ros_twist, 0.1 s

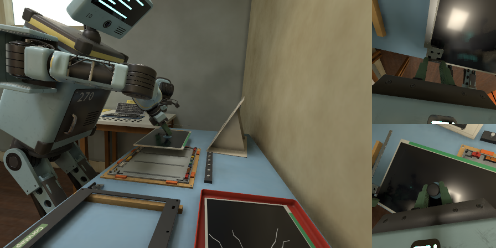R 407 170 69, 45 36 -82, 58 -82 -4, 26. L 311 319 78, -21 0 -98, 1 -100 0, 29. Base. Camera 619 -812 311, -12 97 -19, 99 13 5

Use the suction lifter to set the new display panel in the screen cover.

right_twist: {linear: {x: 0.000, y: 0.000, z: 0.000}, angular: {x: 0.00, y: 0.00, z: 0.00}}
right_gripper: {position: 0.000}
left_twist: {linear: {x: 0.000, y: 0.000, z: 0.000}, angular: {x: 0.00, y: 0.00, z: 0.00}}
left_gripper: {position: 0.000}
cmd_vel: {linear: {x: 0.000, y: -0.104}, angular: {z: 0.00}}
